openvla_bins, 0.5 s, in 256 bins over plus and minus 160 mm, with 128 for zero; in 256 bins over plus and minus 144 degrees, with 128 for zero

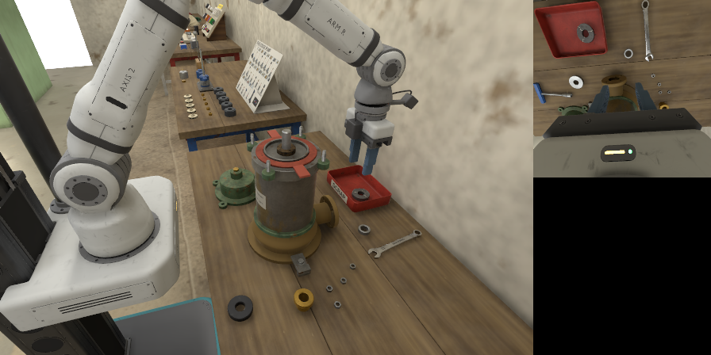R 222 -34 676, 2 81 58, 30 55 -78, 47. Base. Camera 582, -2 -82 -58

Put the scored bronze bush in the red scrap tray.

67 75 85 128 128 128 122 128 128 128
